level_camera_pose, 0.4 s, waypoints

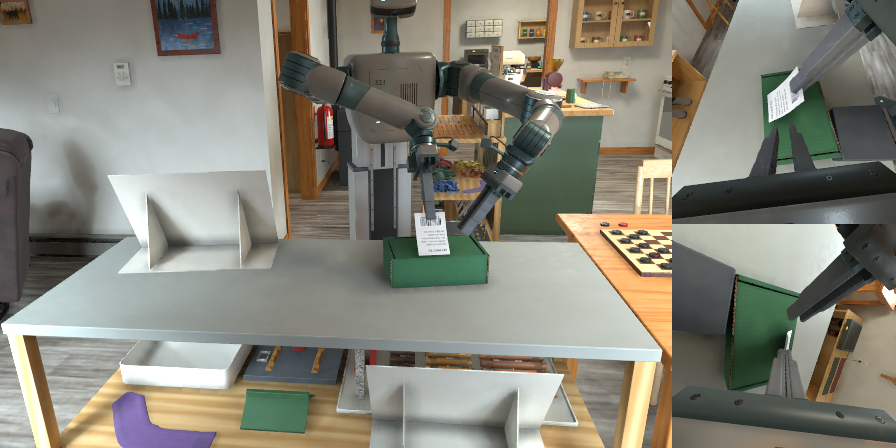R 221 425 1301, 2 82 -57, 3 -57 -82, 0. L 301 449 1265, -58 82 -1, -3 0 100, 20. Base. Camera 1401, -1 32 95, 100 4 0
R555606575502582443503443418000 L575612566442582499497500600020 B500500500

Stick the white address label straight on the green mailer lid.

R555617581501582443502443418000 L561616566442582498497500600020
